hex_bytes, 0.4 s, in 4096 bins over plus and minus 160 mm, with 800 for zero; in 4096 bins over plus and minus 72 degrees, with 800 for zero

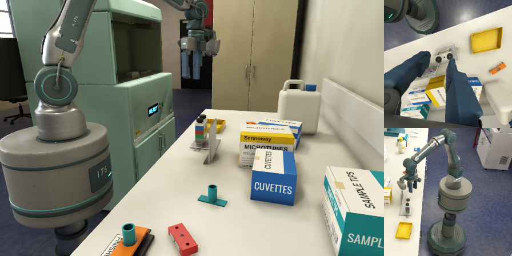R 13 120 1098, -2 100 -5, 75 5 66, 38. Camera 399, 0 30 95, 100 1 0

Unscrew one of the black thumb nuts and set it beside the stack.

6DA946BED8167C2C6A92B
